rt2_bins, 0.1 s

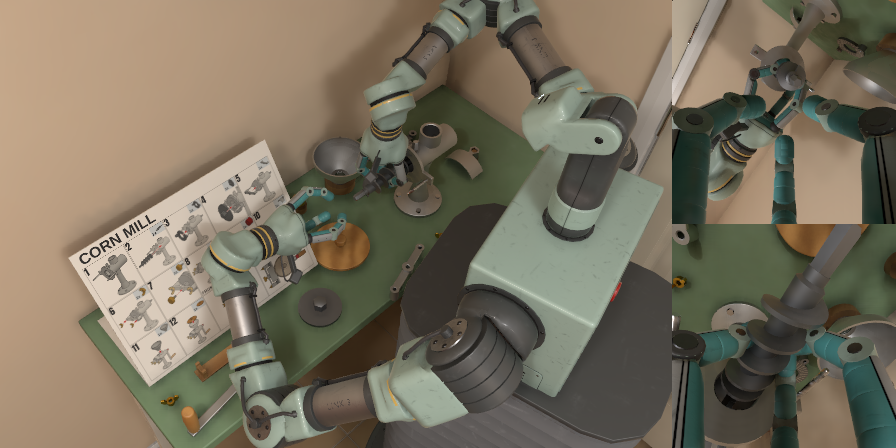R 424 -199 154, 8 -10 -99, 96 -25 10, 11, tips 0 -26 144, 7 5 141, -5 5 142. L 439 -37 191, -26 -94 -24, 47 10 -88, 36, tips 0 26 146, 22 -13 146, -22 -13 146. Base. Camera -36 660 1227, 34 -51 -79, -83 -55 0

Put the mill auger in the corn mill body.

0 128 128 128 128 128 128 230 128 128 128 128 128 128 128 128 128 128 123 123 124 147 130 190 128 128 128 128 128 128 128 128 128 128 128 128
